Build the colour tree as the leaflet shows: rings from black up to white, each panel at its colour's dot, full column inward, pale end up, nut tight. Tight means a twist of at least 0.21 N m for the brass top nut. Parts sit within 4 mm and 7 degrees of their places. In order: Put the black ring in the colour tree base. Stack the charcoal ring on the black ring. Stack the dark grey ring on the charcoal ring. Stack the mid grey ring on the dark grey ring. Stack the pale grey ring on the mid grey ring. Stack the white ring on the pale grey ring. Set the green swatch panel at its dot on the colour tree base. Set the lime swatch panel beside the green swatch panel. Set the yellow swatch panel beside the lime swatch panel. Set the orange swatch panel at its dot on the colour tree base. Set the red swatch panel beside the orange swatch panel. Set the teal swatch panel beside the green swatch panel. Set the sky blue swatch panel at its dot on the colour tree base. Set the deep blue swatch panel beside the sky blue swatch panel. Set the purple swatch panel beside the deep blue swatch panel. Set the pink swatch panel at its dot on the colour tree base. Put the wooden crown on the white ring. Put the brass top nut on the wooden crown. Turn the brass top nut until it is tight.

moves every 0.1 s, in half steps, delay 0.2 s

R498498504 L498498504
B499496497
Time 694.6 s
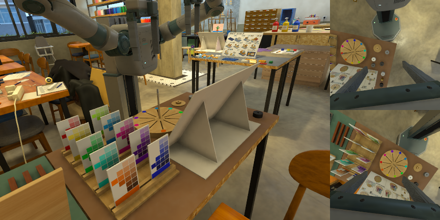C525 R480525422500600500541500591128e396471418 L530513503500600500542500591128e570481569

B495487488
B490475476
L490498494 B485463465
B481453456
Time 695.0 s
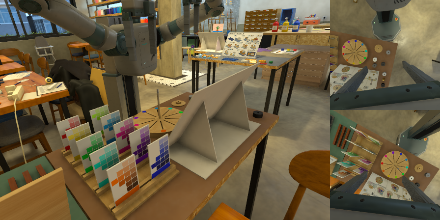C525 R475525420499600500544501590128e392471417 L527513499499600500544501590128e568480566

B478447450
B477445447
R500496504 B477445446
B478448449
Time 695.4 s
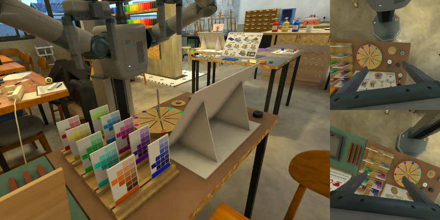C525 R436526400500600500555500583128e358472410 L499513472500600500556500583128e552480536

B481454455
B485463464
B490474474
B495486487
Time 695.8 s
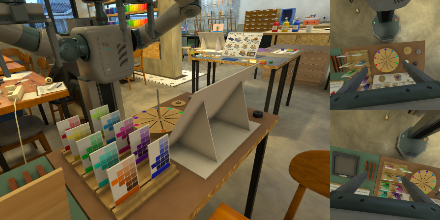C525 R395525387500600500567499574128e318471409 L467513449500600500567499574128e528481504

hold
hold
hold
hold
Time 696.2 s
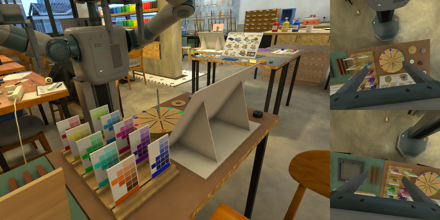C525 R386525386500600500569500572128e305470409 L460513445500600500569500572128e520481495

hold
hold
hold
hold
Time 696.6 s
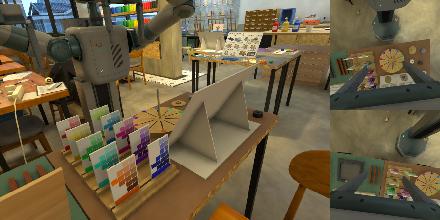C525 R385525385500600500569500572128e305472409 L460513445500600500569500572128e519481495

hold
hold
hold
hold
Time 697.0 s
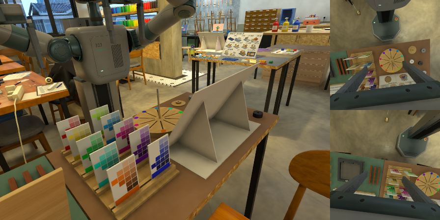C525 R386525386500600500569500572128e305471409 L460513445500600500569500572128e519481495

R500498504500502500500
R500498502500504500500
R496498500500508498500
R494500498502514496500
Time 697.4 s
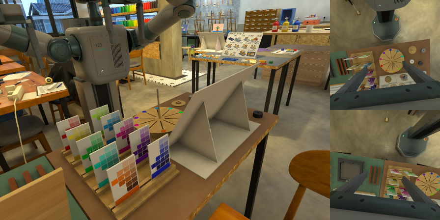C525 R386525385500600500570500572128e305471409 L460513445500600500569500572128e519481495

R492500498502518494500
R490502496504524494500
R488502496504530494500
R488504494506534492500
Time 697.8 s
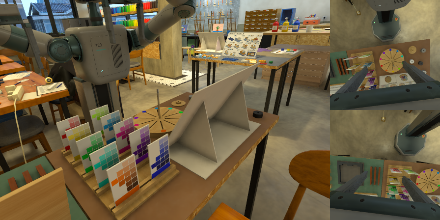C525 R385526385502600501575497566128e304473409 L460513445500600500569500572128e519481495

R486504492508538490500
R486508490510542490500
R486510490512548490500
R488512490512552490500
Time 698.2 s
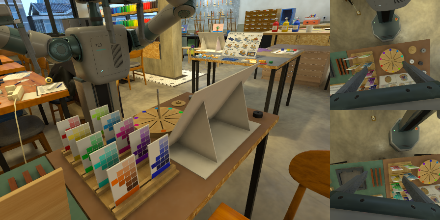C525 R383527383508600504586491550128e300478409 L460513445500600500569500572128e519481495

R490514490514554490500
R492516490516556490500
R496518488520558489500
R500520488524560489500e486558490
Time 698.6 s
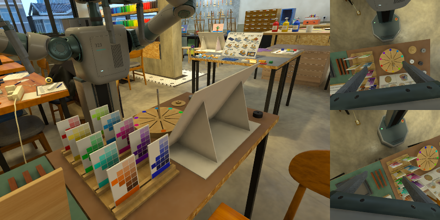C525 R381529381516598508596483522128e296485409 L460513445500600500569500572128e519481495

R504520488526562489500e488562488
R508522490528564491500e494568482
R514524490530564491500e499568480
R522524491534564493500e505570476
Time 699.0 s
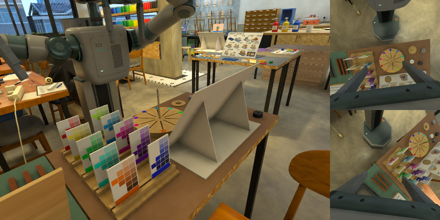C525 R381533378526596514596476485128e293495408 L460513445500600500569500572128e519481495

R528524491536564495500e513570472
R536524493538562497500e519572467
R542524493540562501500e527572463
R550522495542560503500e535570459
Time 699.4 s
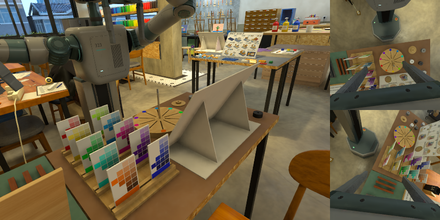C525 R384537376536591520582479447128e293506405 L460513445500600500569500572128e519481495

R556518496542558505500e543564457
R562516496542556509500e549558457 Le498500498
R566512498542556511500e555550454
R574508500544556515500e561542450
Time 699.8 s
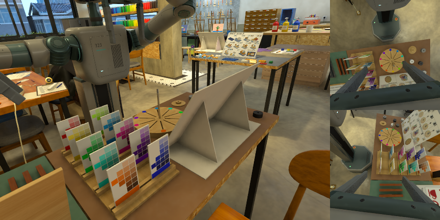C525 R392541375543586528559496420128e297516399 L460513445500600500569500572128e519481495

R582504504545556519500e571534448 L500498504
R582502506541552523500e571522452
R580498506539550525500e575514454
R578496508535550527500e577506456
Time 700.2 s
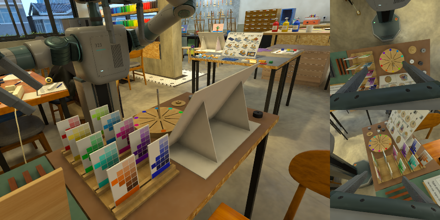C525 R404542374546582535531522408128e307524392 L460513445500600500569500572128e519480495

R576494506531550531500e577494458
R572496506527550535500e575484462
R568494504523550537500e575478464
R562496504519550539500e575472470 Le498502496
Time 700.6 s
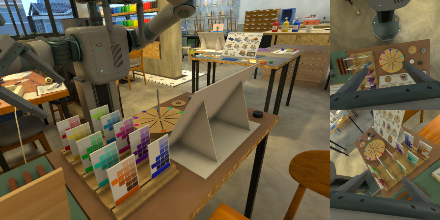C525 R417542375543582539499543410128e319525385 L460513445500600500569500572128e519480495

R556496500513550540500e571468474
R548496499509552542500e567462478
R542494495505552540500e567456480
R538492493501552540500e564454484
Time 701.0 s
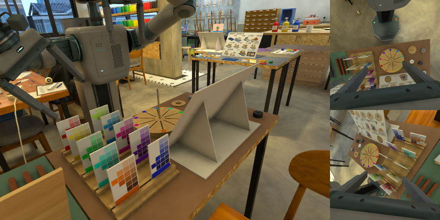C525 R427542375535586537464549420128e331521379 L460513445500600500569500572128e519480495

R534490491497552538500e558450488
R528488489493552536500e558450490
R524486487491550532500e550450495
R520482485489550530500e550448497
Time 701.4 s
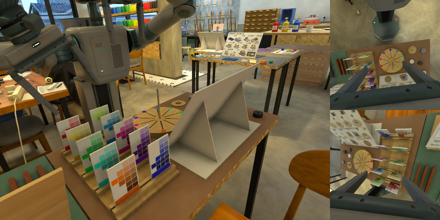C525 R433541373524592530433538437128e341513377 L460513445500600500569500572128e519480495

R516480486489548528500e542446501
R512478486487546524500e538446503
R510478486487542522500e538454503
R508476486485540518500e532456505
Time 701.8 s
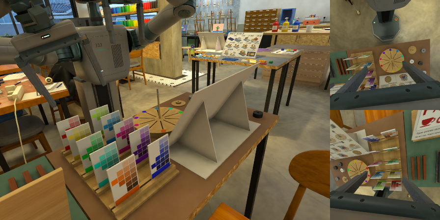C525 R436539370514597519412521457128e349504376 L460513445500600500569500572128e519480495

R506476486486538516500e530458505
R504478486486534514500e524460507
R502478488488530512500e522462507
R500480492488526510500
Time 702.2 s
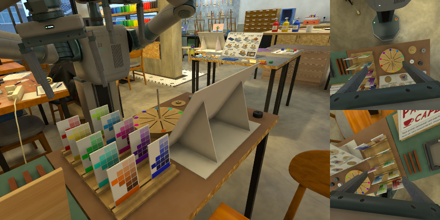C525 R438536367507599510403509478128e354497377 L460513445500600500569500572128e519480495

R500482492490522508500
R500484494490518506500
R500488496492514504500
R500490498494510502500
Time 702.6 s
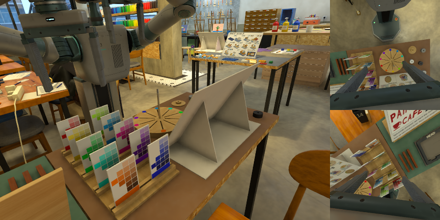C525 R438533365502600503400502492128e356491378 L460513445500600500569500572128e519480495

hold
hold
hold
hold
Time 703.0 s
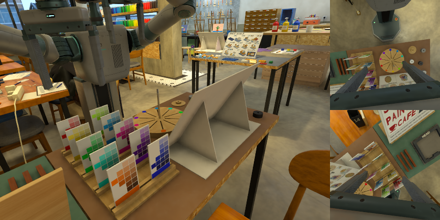C525 R438532365500600500400500498128e357490378 L460513445500600500569500572128e519480495

hold
R500496506
hold
R500494506
R500496506
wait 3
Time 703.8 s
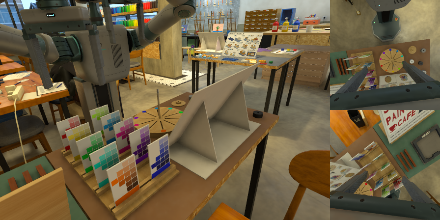C525 R438531365500600500400500498128e358489378 L460513445500600500569500572128e519480495

R498498502500506502489 L506498508500498500500e506496508
R498500502500516502460 L514498516500494500493e515488522
R500514504500538500460e500498500 L537498535502486502500e533472553
R500534504500562500460 L564498556502476504490e555458591
R500570504500584500460 L598498579504464508500e572440638
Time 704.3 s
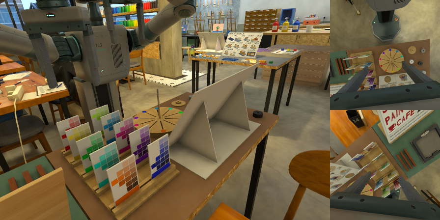C525 R438532365500600500400500501088e358489378 L461513446500600500569500573121e520479496

R500604504500596500473 L625496593504454510490e579444666
R500626504500590500500 L643496596506446512500e581472668
R498630504500574500500 L649498592506442512489e574496658
R498610502500550500500 L652498582504440512500e566514644
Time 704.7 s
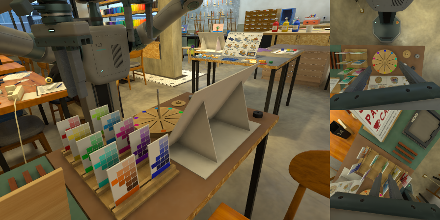C525 R438541365500600500409500541021e356492378 L475513456497600502555500584101e530471516

R498588502500528500500 L654498572504440512490e558526628
R498556502 L656498558502440512500e547534611
R500532504 L655500548502442512489e539538593
R500514502 L655512532500442510500e532542575
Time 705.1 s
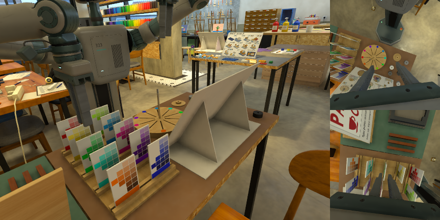C525 R438561365499600500428499569021e354499376 L499513469489599502524501597080e542471541

L657528520500442510490e530546559
L656560506500440510500e529558545
L658596494498440510500e531570535
L658628482496440510500e531580521
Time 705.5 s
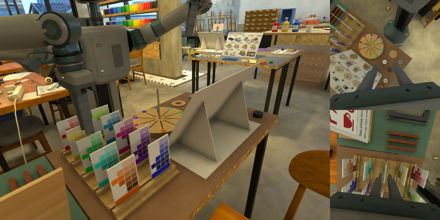C525 R438565365500600500429499570021e353501376 L525514475481598498491500600059e548478556

L657648468494440510500
L657658454494442508500
L658662442492440508500
L656664428492440506500
